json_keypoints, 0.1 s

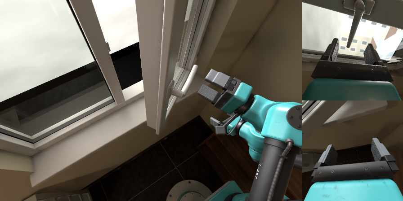R 477 -211 1257, 81 1 -59, -3 -100 -6, 94. L 544 -57 1570, 92 39 1, -3 4 100, 70. Camera 408 215 1957, 40 -24 -88, -52 -85 -1
{"right": {"points": [379.5, -211.5, 1327.6, 478.5, -153.6, 1260.5, 475.0, -267.4, 1254.2]}, "left": {"points": [433.7, -103.7, 1568.4, 542.7, -54.9, 1615.2, 545.6, -58.4, 1525.1]}}

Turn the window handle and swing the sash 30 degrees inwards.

{"right": {"points": [379.3, -211.5, 1327.7, 478.3, -153.6, 1260.6, 474.8, -267.4, 1254.3]}, "left": {"points": [388.4, -118.2, 1574.7, 497.3, -69.2, 1621.2, 500.1, -72.8, 1531.1]}}
